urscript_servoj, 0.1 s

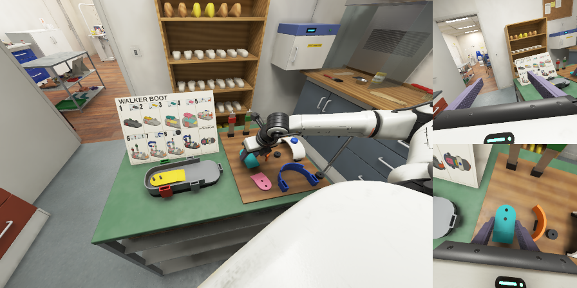R joints 50 88 -68 123 -122 63 60, 426 -425 48, 39 -12 -91, -28 -96 0, 57. L joints -11 33 70 129 -71 80 -31, 364 392 360, 85 -52 -7, -52 -85 -6, 128. Torso joints 390. Base. Head -35 42. Camera 139 -48 526, 61 -42 -67, -57 -82 0
servoj([0.8739, 1.5281, -1.1786, 2.1395, -2.1318, 1.0984, 1.0472]) # right
rq_move(141) # right
servoj([-0.1900, 0.5820, 1.2224, 2.2476, -1.2353, 1.3963, -0.5373]) # left
rq_move(0) # left
set_torso([0.390])
set_base([0.000, 0.000, 0.0000])
set_head([-0.6061, 0.7300])

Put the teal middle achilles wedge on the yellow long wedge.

servoj([0.9597, 1.5103, -1.0876, 2.1690, -2.0070, 1.2576, 0.9432]) # right
rq_move(161) # right
servoj([-0.1899, 0.5823, 1.2215, 2.2468, -1.2358, 1.3961, -0.5377]) # left
set_base([0.000, 0.000, 0.0002])
set_head([-0.6032, 0.7303])
